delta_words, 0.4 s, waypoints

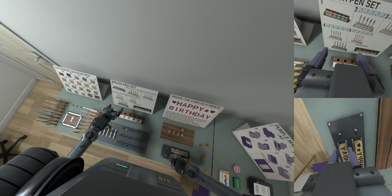R 219 951 -223, -1 100 0, 32 0 95, 33. L -250 776 173, 18 74 65, 96 0 -26, 94. Base. Camera 1005, 0 95 31, 100 0 0

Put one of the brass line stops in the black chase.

R right 93 up 11 near 40 cw 34 L right 0 B500500500
